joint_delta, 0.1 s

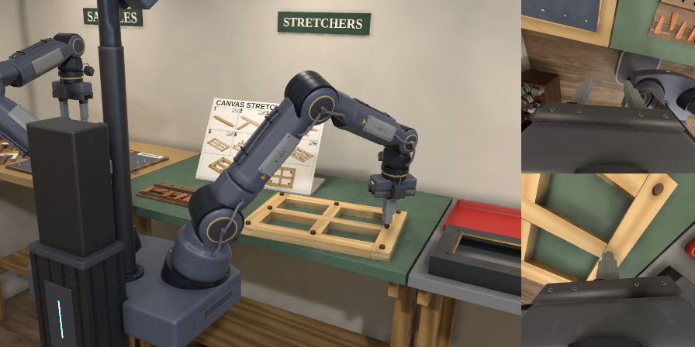R joints 40 21 8 82 -16 65 -71, 426 -499 51, 7 6 -100, 66 -75 0, 0. L joints -27 -31 -24 100 -34 108 2, 202 397 240, 0 0 -100, 12 -99 0, 59. Torso joints 452. Base. Camera -840 -816 560, 83 46 -30, 49 -87 2

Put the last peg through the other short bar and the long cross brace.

R489506495496484508516500 B500500500
